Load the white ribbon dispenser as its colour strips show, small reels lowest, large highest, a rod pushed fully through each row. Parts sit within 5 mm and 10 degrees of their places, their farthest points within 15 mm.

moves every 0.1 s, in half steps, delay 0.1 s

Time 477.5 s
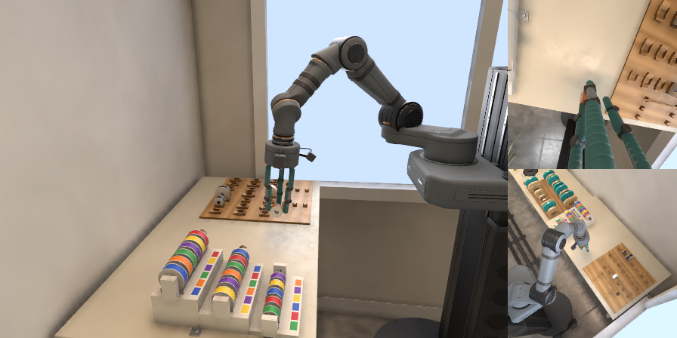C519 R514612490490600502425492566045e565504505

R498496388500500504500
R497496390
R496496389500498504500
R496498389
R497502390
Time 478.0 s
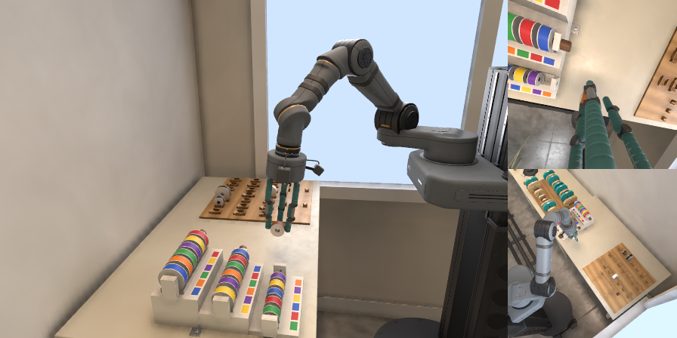C519 R513611459488599502425489565045e563507486

R496514399499500503500
R497530412
R497544438499500503500
R498548466
R500540489
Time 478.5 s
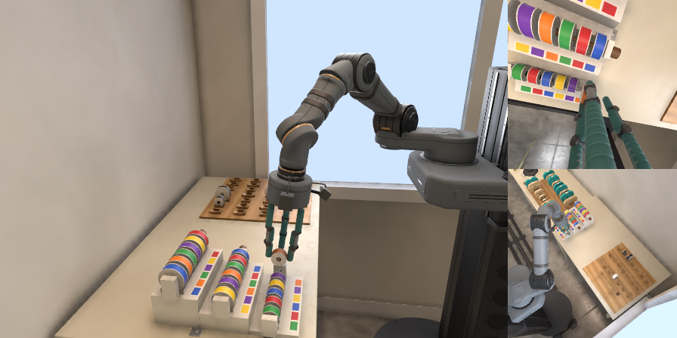C519 R512620439487599502425488566045e560516470

R500526500500500500500
R501514502
hold
R500502500
hold
hold
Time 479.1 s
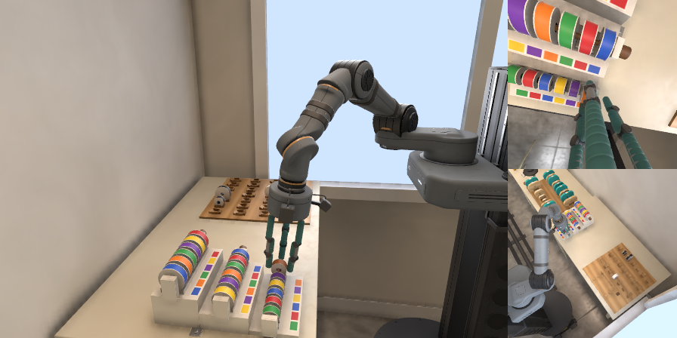C519 R512624439487599502425488566045e559518469

hold
R499504503
R501506506
R500508504
R501510502
R500512500
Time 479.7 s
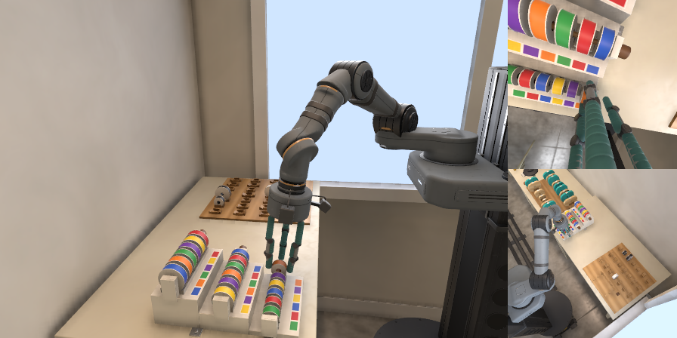C519 R512625439487599502425488565045e558519469

R500514500
R500512500499500503500
R500510500
hold
hold
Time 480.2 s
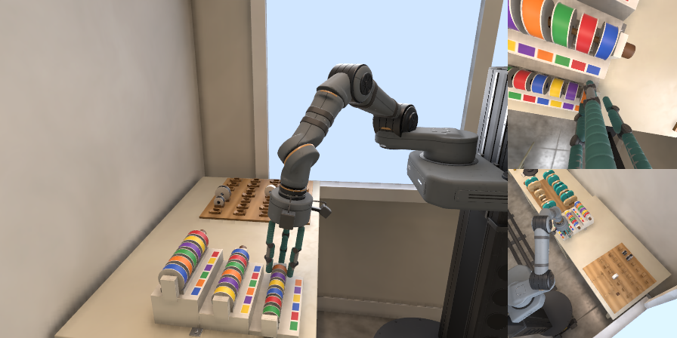C519 R512629439486599502425488566045e558521469

hold
R500500500500500500510
hold
hold
hold
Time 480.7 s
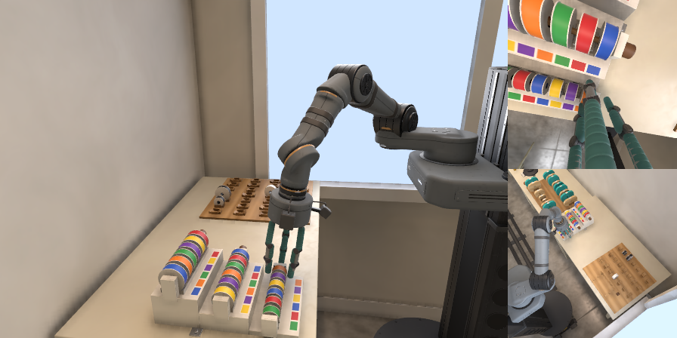C519 R512629439486599502425488566055e558521469

hold
hold
R502488499
R504466498e510488509
R506458515e513478520
R509466546
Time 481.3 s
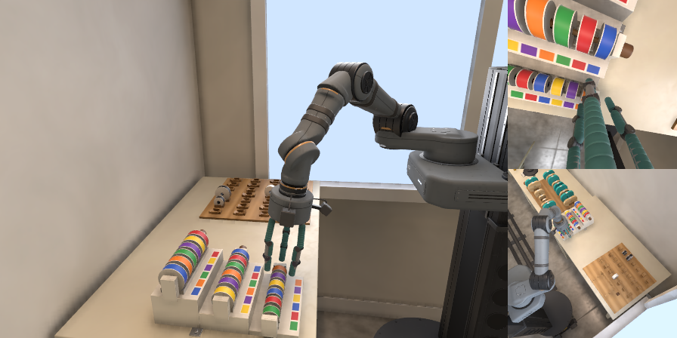C519 R512625439486599502425488566055e559519470

R511478576
R513488597
R515494607
R516498608
R515498607501500497479
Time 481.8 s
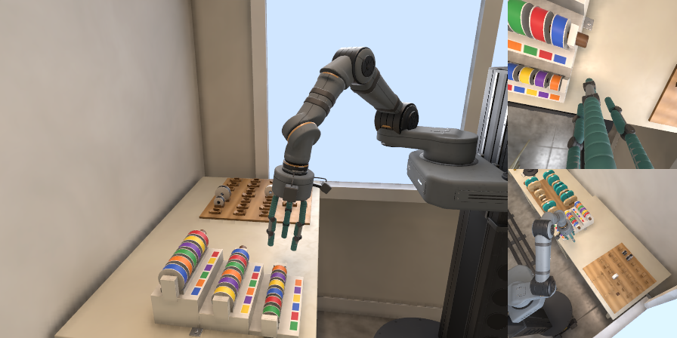C519 R516620463485599502426487566055e565509489

R514498609
R516498608500500500500
R516498608
R516498608
R514500609502502499500
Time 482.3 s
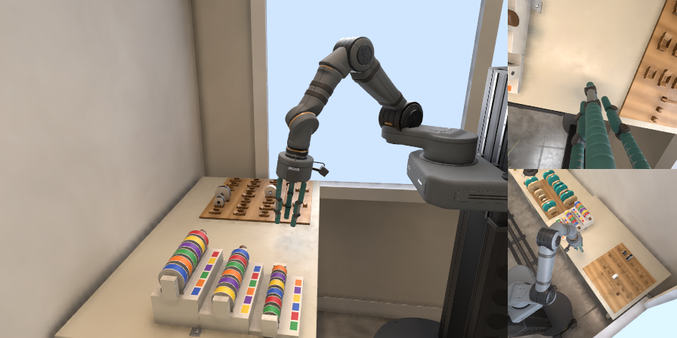C519 R521619492485599501425488565034e570503509

R513498607
R515498607
R514498609
R514498609501500502500e523502569
R514498609
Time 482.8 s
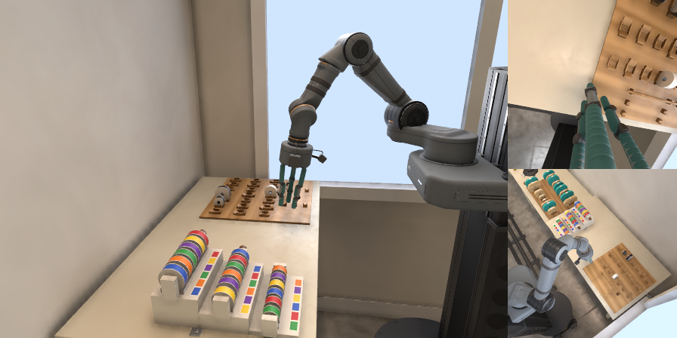C519 R525619522485599502426487566034e575501527

R516498608
R513498607
R513498607
R514498609
R516498608
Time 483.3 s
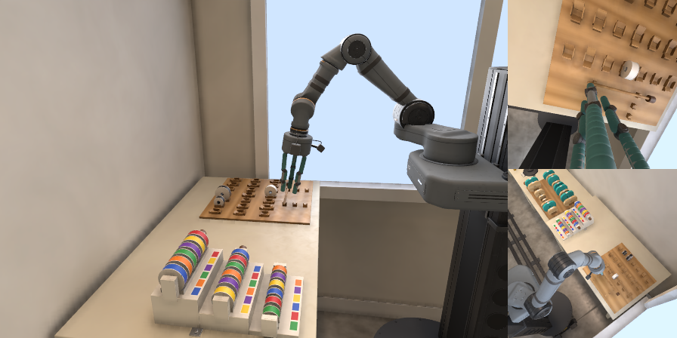C519 R529618549484599502426486566034e580501541

R513498607501500502500
R513500607
R514502605
R512504599
R511508587
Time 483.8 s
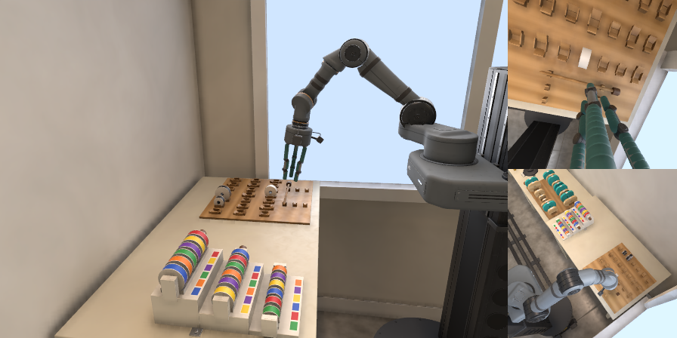C519 R534618581483599502426486566034e585506561

R510510570
R506508550
R503506533
R502504519
R501504508
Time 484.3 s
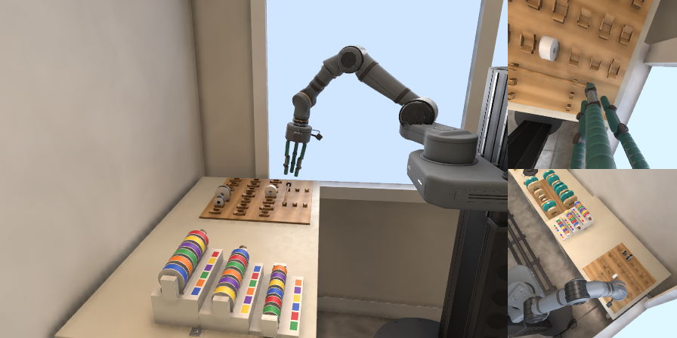C519 R536620596483599502426486566034e586510568

hold
hold
hold
hold
R496518502
R493538503
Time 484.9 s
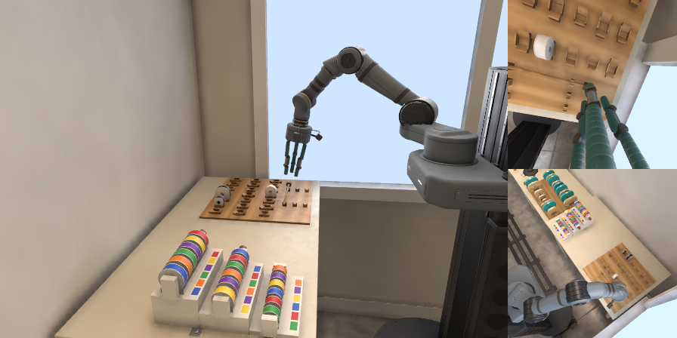C519 R536621597483599503426485566034e585511569

R490542502
R492532501501500502500
R496522502
R500516500
hold
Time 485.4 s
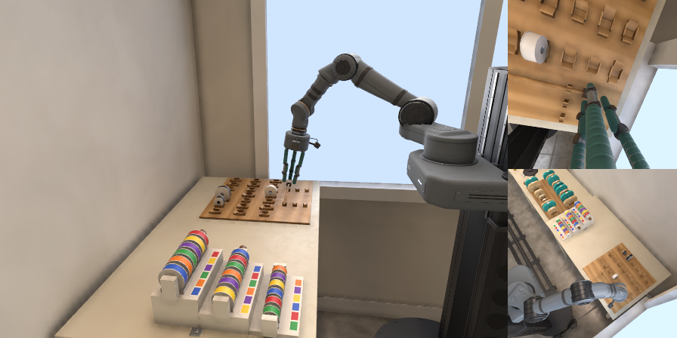C519 R535630597483598503426485565034e582517571

hold
hold
R500500500500500500485
hold
hold
